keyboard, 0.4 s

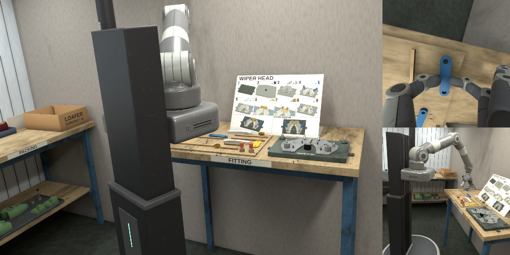R -46 497 1727, 1 100 4, 31 -4 95, 16, tips 0 -23 158, 30 117 164, 0 16 160, -30 119 162. Base. Camera 523, -2 27 96, 100 9 0

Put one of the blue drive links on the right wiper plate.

> d26 r44 s34 e5 x15 thumb 0 3 -1 index 0 -4 3 middle 0 -5 -2 ring 0 -8 6
